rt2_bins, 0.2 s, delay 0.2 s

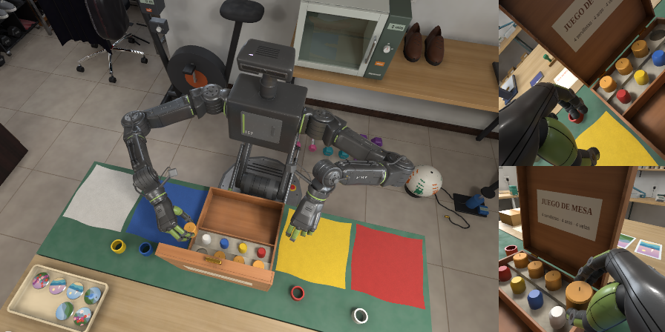R 552 -116 900, -4 62 -78, 91 35 23, 34, tips 15 21 125, 23 70 125, 6 70 125, -10 43 56, -22 42 51. L 457 221 948, 2 -1 -100, -98 21 -2, 51, tips 15 -14 124, 23 -80 126, 6 -80 125, -10 -41 66, -21 -39 60. Base. Camera 844 170 1864, -52 -15 -84, -29 96 1

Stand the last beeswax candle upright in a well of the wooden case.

0 131 134 127 126 129 98 203 128 128 128 128 128 128 128 128 128 128 128 128 128 128 128 128 128 128 128 128 128 120 128 128 128 128 128 128 128 128 128 128 128 128 128 128 128 128 128 128
